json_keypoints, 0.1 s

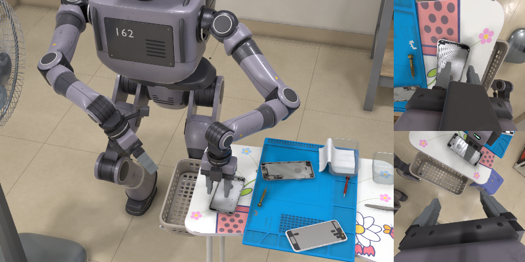R 495 136 146, -11 49 -86, 73 63 26, 94. L 452 335 39, 0 -1 -100, 2 -100 1, 40. Camera 1627 639 1293, -73 -23 -65, -28 96 -2
{"right": {"points": [507.5, 77.2, 249.7, 452.7, 100.5, 130.9, 536.3, 171.9, 161.0]}, "left": {"points": [451.4, 336.2, 158.8, 452.4, 305.2, 39.1, 451.2, 365.1, 38.6]}}

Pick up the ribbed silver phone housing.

{"right": {"points": [507.5, 77.2, 249.8, 452.7, 100.4, 131.0, 536.3, 171.8, 161.1]}, "left": {"points": [417.1, 345.8, 153.8, 417.8, 314.8, 34.1, 417.2, 374.7, 33.6]}}
